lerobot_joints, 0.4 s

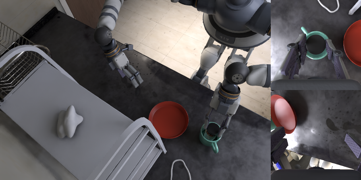R joints 137 51 68 80 -51 -73 34, 507 -221 880, 8 48 -88, -16 -86 -48, 120. L joints 141 39 74 111 80 79 -98, 502 165 889, 49 9 -87, 17 -98 0, 41. Torso joints 373. Camera 819 188 1709, -30 -38 -87, -60 79 -14
{"right_j1.pos": 137.5, "right_j2.pos": 50.5, "right_j3.pos": 68.2, "right_j4.pos": 80.4, "right_j5.pos": -50.8, "right_j6.pos": -73.2, "right_j7.pos": 33.6, "right_grip.pos": 100, "left_j1.pos": 140.7, "left_j2.pos": 39.4, "left_j3.pos": 73.8, "left_j4.pos": 111.3, "left_j5.pos": 80.5, "left_j6.pos": 79.1, "left_j7.pos": -97.7, "left_grip.pos": 34, "t1.pos": 373.2}

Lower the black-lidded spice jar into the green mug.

{"right_j1.pos": 137.4, "right_j2.pos": 50.5, "right_j3.pos": 68.2, "right_j4.pos": 80.4, "right_j5.pos": -50.8, "right_j6.pos": -73.2, "right_j7.pos": 33.5, "right_grip.pos": 100, "left_j1.pos": 139.0, "left_j2.pos": 39.5, "left_j3.pos": 72.3, "left_j4.pos": 112.2, "left_j5.pos": 78.1, "left_j6.pos": 77.5, "left_j7.pos": -96.0, "left_grip.pos": 55, "t1.pos": 373.3}
